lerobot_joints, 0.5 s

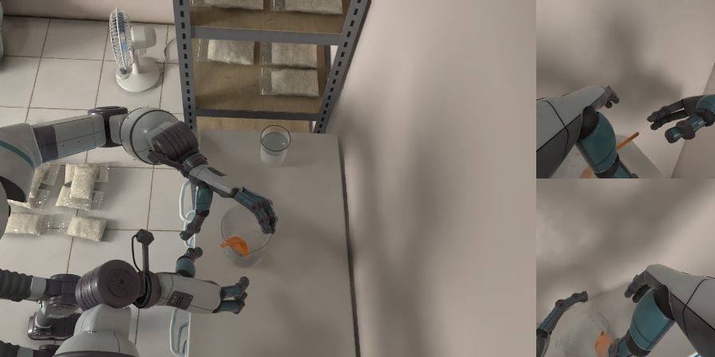R joints 151 49 -93 140 -118 79 -32, 616 -20 1105, 34 62 -71, 83 -56 -9, 89, tips 22 3 153, 29 113 154, 5 113 154. L joints 59 40 -11 135 65 -49 56, 630 65 1064, 12 -91 -41, -91 7 -42, 119, tips 21 40 134, 30 -155 135, 6 -156 136. Torso joints 305. Camera 626 -361 2154, 8 46 -88, 100 -1 8
{"right_j1.pos": 150.9, "right_j2.pos": 48.6, "right_j3.pos": -92.9, "right_j4.pos": 139.6, "right_j5.pos": -117.7, "right_j6.pos": 79.5, "right_j7.pos": -32.2, "right_grip.pos": 75, "right_thumb_x.pos": 21.6, "right_thumb_y.pos": 3.2, "right_thumb_z.pos": 153.1, "right_index_x.pos": 29.4, "right_index_y.pos": 113.1, "right_index_z.pos": 154.5, "right_middle_x.pos": 5.5, "right_middle_y.pos": 113.0, "right_middle_z.pos": 154.0, "left_j1.pos": 59.3, "left_j2.pos": 39.9, "left_j3.pos": -10.5, "left_j4.pos": 135.0, "left_j5.pos": 64.8, "left_j6.pos": -48.9, "left_j7.pos": 55.7, "left_grip.pos": 100, "left_thumb_x.pos": 21.3, "left_thumb_y.pos": 39.8, "left_thumb_z.pos": 134.4, "left_index_x.pos": 30.0, "left_index_y.pos": -154.8, "left_index_z.pos": 135.0, "left_middle_x.pos": 5.8, "left_middle_y.pos": -155.8, "left_middle_z.pos": 135.9, "t1.pos": 305.0}

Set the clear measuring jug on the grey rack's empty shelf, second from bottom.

{"right_j1.pos": 150.9, "right_j2.pos": 48.6, "right_j3.pos": -92.9, "right_j4.pos": 139.6, "right_j5.pos": -117.7, "right_j6.pos": 79.5, "right_j7.pos": -32.3, "right_grip.pos": 75, "right_thumb_x.pos": 21.6, "right_thumb_y.pos": 2.9, "right_thumb_z.pos": 153.1, "right_index_x.pos": 29.3, "right_index_y.pos": 113.3, "right_index_z.pos": 154.5, "right_middle_x.pos": 5.5, "right_middle_y.pos": 113.1, "right_middle_z.pos": 154.0, "left_j1.pos": 65.4, "left_j2.pos": 45.7, "left_j3.pos": -10.9, "left_j4.pos": 122.5, "left_j5.pos": 87.8, "left_j6.pos": -57.6, "left_j7.pos": 50.1, "left_grip.pos": 100, "left_thumb_x.pos": 21.3, "left_thumb_y.pos": 26.0, "left_thumb_z.pos": 144.5, "left_index_x.pos": 30.0, "left_index_y.pos": -133.8, "left_index_z.pos": 151.4, "left_middle_x.pos": 5.9, "left_middle_y.pos": -134.3, "left_middle_z.pos": 152.4, "t1.pos": 305.0}
